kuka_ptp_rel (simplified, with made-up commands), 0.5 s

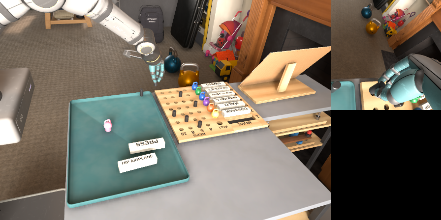R joints 5 58 23 76 14 20 -54, 605 172 88, -1 0 -100, 71 71 0, 5, tips 12 30 104, 18 51 106, 3 44 104. Torso joints 516. Base. Camera 383 -619 548, 26 76 -60, 96 -29 5

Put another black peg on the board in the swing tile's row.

PTP_REL {A1 -1.31, A2 4.96, A3 -0.61, A4 -6.55, A5 -0.66, A6 1.54, A7 0.03}
GRIP(0.0)
